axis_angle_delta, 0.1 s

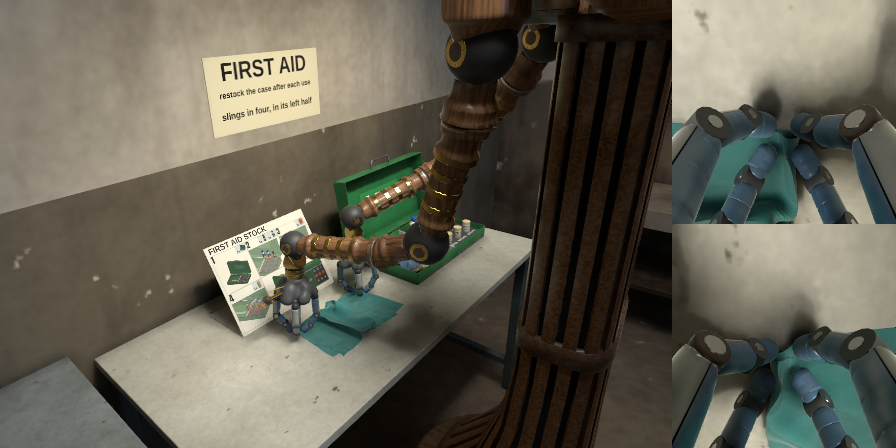R 565 -34 819, -1 -7 -100, -62 78 -4, 23, tips 0 -21 179, 24 0 179, 1 22 178, -23 -1 179. L 603 258 820, 1 6 -100, 78 62 4, 24, tips 0 22 179, 22 0 179, 1 -22 178, -23 1 179. Base. Camera -231 1122 1678, 56 -73 -40, -81 -59 -5

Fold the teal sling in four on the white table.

right position: 0.1 0.1 -0.3; rotation: -0.98 -0.12 -0.17 0.3; gripper: 1.5; thumb: 0.0 0.5 0.0; index: -0.5 0.0 0.0; middle: -0.2 -0.4 0.1; ring: 0.5 0.1 0.0
left position: 0.0 -0.2 -0.3; rotation: 0.89 -0.45 0.06 0.2; gripper: 1.6; thumb: 0.0 -0.5 0.0; index: -0.6 0.0 0.0; middle: -0.1 0.4 0.0; ring: 0.6 -0.1 0.0
base: 0.0 0.0 0.0
